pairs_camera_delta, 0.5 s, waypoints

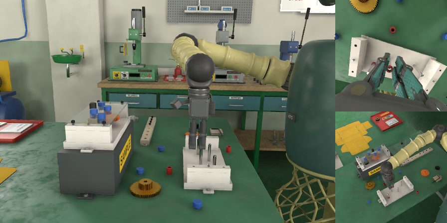R 92 96 923, -1 97 25, 3 -25 97, 17. Base. Camera 1271, 2 -97 -25

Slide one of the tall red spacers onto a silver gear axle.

position x=+0 y=+35 z=+9 rotation rx=-0.1 ry=+0.5 rz=+0.2 grip=-8 | base forward=+0 left=+0 turn_left=+0.0
